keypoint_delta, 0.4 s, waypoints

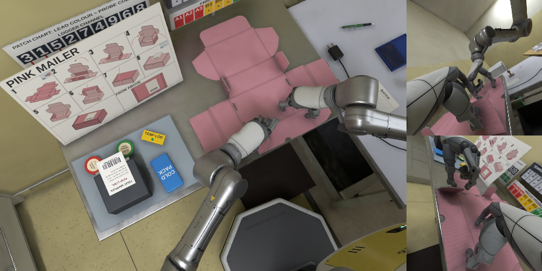R 288 962 352, 0 100 0, -94 0 33, 39, tips 13 13 128, 16 88 129, 7 47 80, -11 44 71. L 188 920 281, 47 76 44, -55 64 -53, 24, tips 15 -22 122, 17 -78 124, 7 -47 80, -11 -43 71. Base. Camera 975, 0 96 28, 100 0 0

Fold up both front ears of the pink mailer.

R501508500495499501504499497t500502501i501502501m500500500r500500501 L517525509502498502497503498t500499500i500500500m500500500r500500500 B500500500
